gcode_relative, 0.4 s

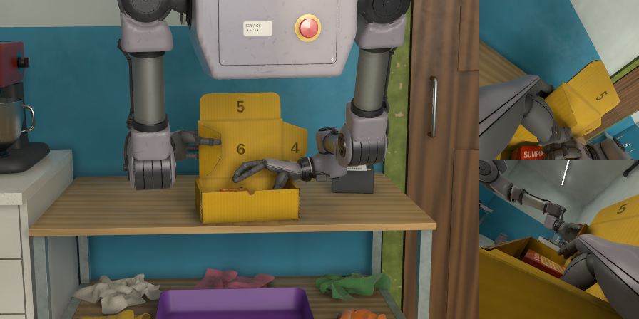R 488 -52 873, 0 69 -72, 14 71 69, 96, tips 16 -7 125, 26 102 125, 5 104 125, -16 104 122, -39 98 105. L 546 39 1005, -1 -100 -9, -100 1 2, 41, tips 14 -16 124, 23 -71 125, 5 -72 125, -13 -77 122, -33 -70 110. Base. Camera -1349 264 1309, 97 -15 -18, -15 -99 -1

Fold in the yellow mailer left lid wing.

T1 G91 G1 X0.0 Y0.0 Z0.0 A0.0 B0.0 C0.0 S96.0
T1 M100 (thumb) -1.4 -2.5 -1.2
T2 G91 G1 X5.3 Y-10.7 Z7.5 A0.0 B0.0 C0.0 S25.6
T2 M100 (thumb) 0.1 -3.2 0.3
T2 M100 (index) -0.4 3.7 0.2
T2 M100 (middle) 0.0 3.1 0.2
T2 M100 (little) -0.2 1.7 0.1
